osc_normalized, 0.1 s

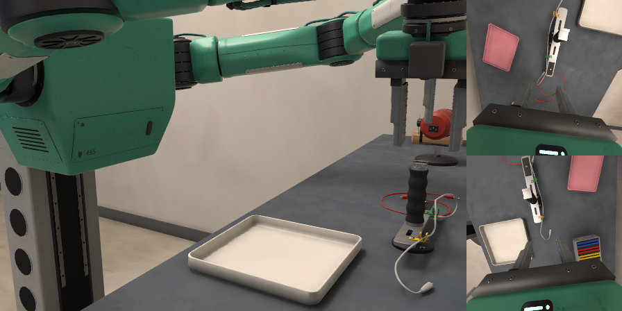R 708 -47 186, -1 15 -99, 100 0 -1, 50. L 707 177 185, 0 0 -100, -100 0 0, 50. Base. Camera 785 -585 274, -53 82 -21, 84 54 -1

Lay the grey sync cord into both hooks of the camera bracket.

done
